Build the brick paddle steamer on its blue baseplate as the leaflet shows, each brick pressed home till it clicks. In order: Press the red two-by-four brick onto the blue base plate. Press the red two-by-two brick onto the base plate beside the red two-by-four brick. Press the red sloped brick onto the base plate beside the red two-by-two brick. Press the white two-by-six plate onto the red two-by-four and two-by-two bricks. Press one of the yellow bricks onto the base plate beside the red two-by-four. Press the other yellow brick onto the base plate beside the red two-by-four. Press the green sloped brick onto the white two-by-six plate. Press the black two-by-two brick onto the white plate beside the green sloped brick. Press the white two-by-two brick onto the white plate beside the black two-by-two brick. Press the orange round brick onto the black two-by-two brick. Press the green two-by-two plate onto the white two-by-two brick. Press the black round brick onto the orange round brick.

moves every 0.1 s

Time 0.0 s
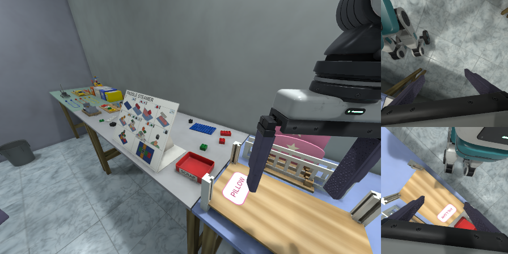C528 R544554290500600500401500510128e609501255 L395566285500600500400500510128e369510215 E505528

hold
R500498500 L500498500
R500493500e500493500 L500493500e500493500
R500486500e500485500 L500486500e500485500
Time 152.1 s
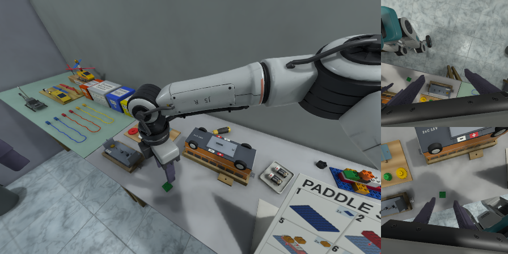C543 R477607305501600499561499421058e549520293 L396560288500600500401500511128e369505219 E506543

R493547501501492501500
R498542501501492501500
R500530500500494500500
R501519500500495500500
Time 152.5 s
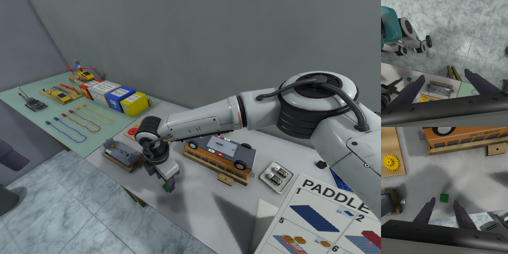C543 R475623305500600499569499428058e545531294 L396560288500600500401500511128e369505219 E506543

R500509500
hold
hold
R500509501501499500500
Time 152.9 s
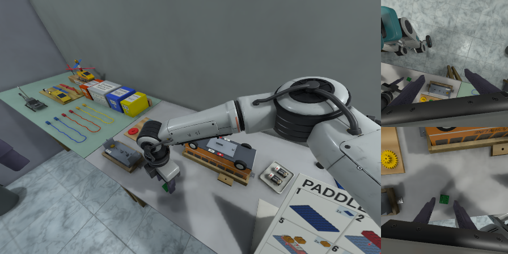C543 R475627305500600500571500430058e545532294 L396560288500600500401500511128e369505219 E506543

R501518502
R500516501
R500509500
hold
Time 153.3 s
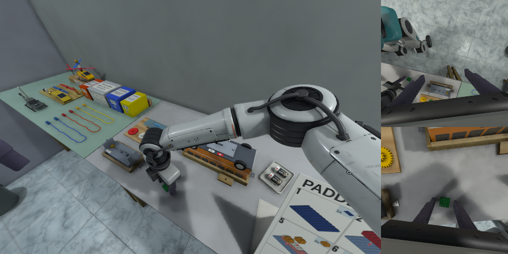C543 R475633305500600500572500431058e544536294 L396560288500600500401500511128e369505219 E506543

R500501500
hold
R500500500500500500460
R500500500500500500460
R500500500500500500460
hold
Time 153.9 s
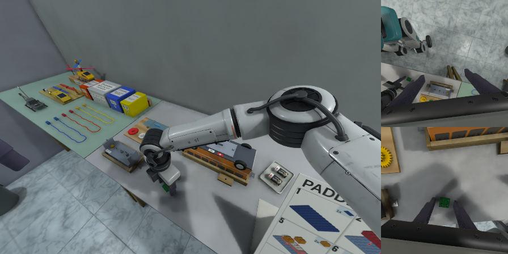C543 R476633305500600500572500431058e544536294 L396560288500600500401500511128e369505219 E506543

hold
R500500500500500500461
hold
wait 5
E492500
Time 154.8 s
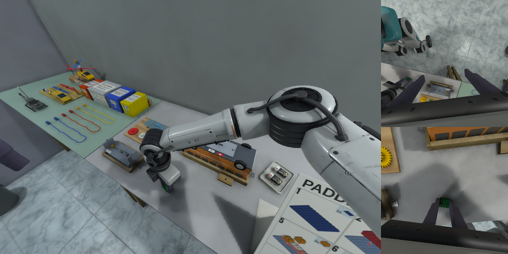C543 R476633305500600500572500431030e544536294 L396560288500600500401500511128e369505219 E506543

E470500
E437500
E405500
E382500
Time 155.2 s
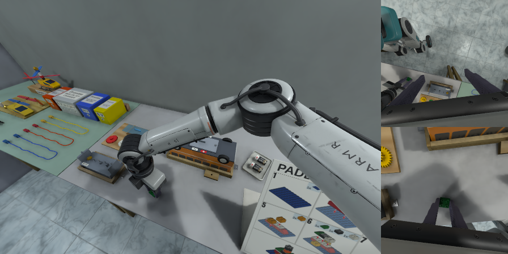C543 R459633299500600500586500448030e528536303 L386560264500600500401500489128e374505191 E494543

E374500
E381500
E404500
E439500
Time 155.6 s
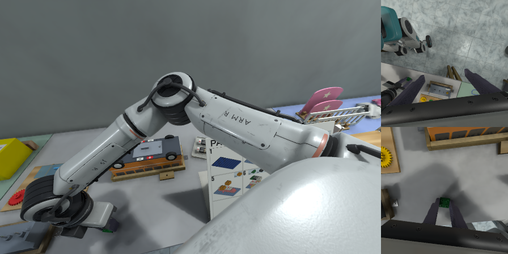C543 R430633270500600500600500498030e488536308 L383560204500600500419500441128e410505134 E464543

hold
hold
hold
hold
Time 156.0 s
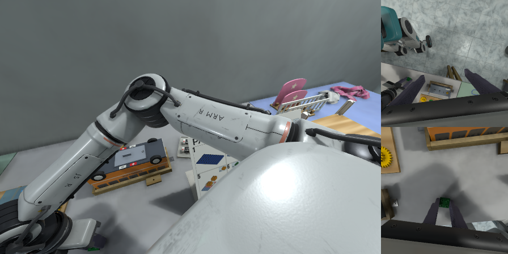C543 R427633263500600500600500508030e480536307 L387560192500600500426500433128e420505126 E458543

hold
hold
R500489500
R500475500
R501461501499503500500
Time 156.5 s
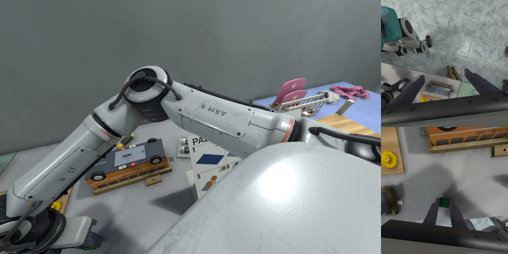C543 R427626263499600500600501507030e480533308 L387560192500600500426500433128e420505126 E458543

R501451501499506500500
R503447504500507499500
R506448507500508499500
R512451513500508499500
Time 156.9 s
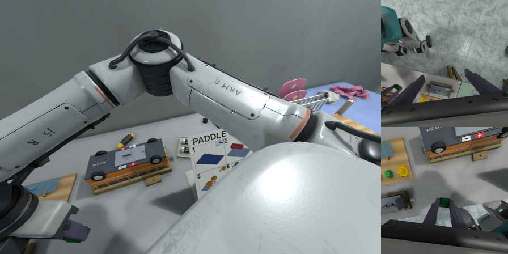C543 R428605265499600500600501497030e485520311 L387560192500600500426500433128e420505126 E458543

R518455520500507499500e523471515
R523464527500507500500
R528472533500508500500
R532483538500508499500
